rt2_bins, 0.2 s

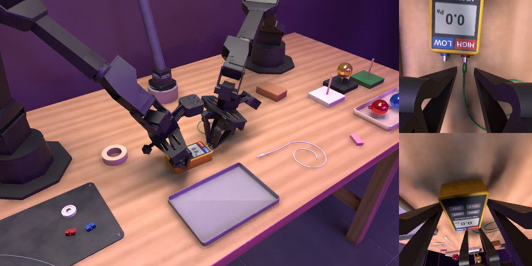R 303 -171 28, 0 42 -91, -98 18 8, 66. L 307 -59 18, -4 -26 -97, -99 17 -1, 26. Camera 805 -542 564, -60 53 -60, 66 75 0

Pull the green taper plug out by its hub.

0 128 130 123 126 116 129 0 128 127 126 128 129 128 155
